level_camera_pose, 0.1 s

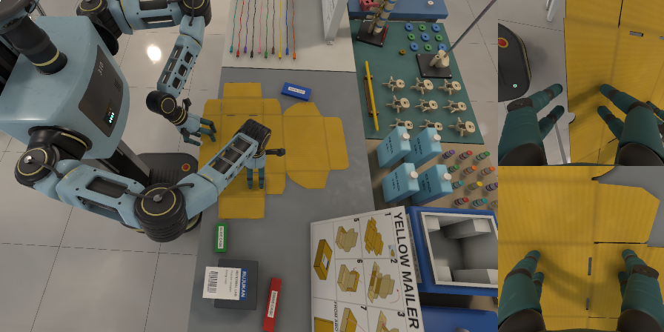R 14 810 343, 1 100 0, 3 0 -100, 112, tips 18 -65 131, 19 66 131, -19 66 131, -19 -66 131. L -167 820 470, 44 90 0, 90 -44 1, 51, tips 19 34 131, 19 -34 131, -19 -34 131, -19 34 131. Base. Camera 825, -1 92 40, 100 1 0
R503703336501600500503500400112t500500500i500500500m500500500r500500500 L458705367544590500590456501051t500500500i500500500m500500500r500500500 B500500500

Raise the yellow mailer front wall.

R503704336501600500502500400112t500501500i500498500m500496502r500505502 L461704367544590500590456501052i500499500m500499500r500501500
